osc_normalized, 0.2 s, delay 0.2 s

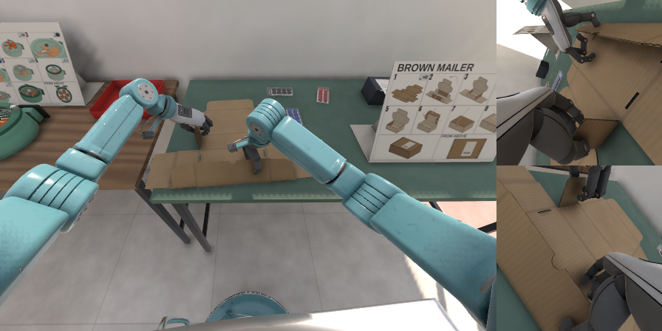R 535 -52 20, -29 -6 -96, 93 21 -30, 40, tips 15 9 116, 15 85 117, 6 44 74. L 675 121 53, 38 1 -93, -4 100 0, 13, tips 9 -33 123, 22 -63 123, 5 -58 115. Base. Camera 165 -7 511, 60 -5 -80, -9 -100 0

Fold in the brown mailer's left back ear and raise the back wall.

[0.000, 0.000, 0.000, 0.000, 0.000, 0.000, 0.12, 0.000, 0.000, 0.000, 0.000, 0.000, 0.000, 0.000, 0.000, 0.000, 0.000, 0.000, 0.000, 0.000, 0.000, 0.000, 1.00, 0.015, -0.030, -0.009, -0.002, 0.036, -0.016, -0.001, 0.022, -0.007, 0.000, 0.000, 0.000]
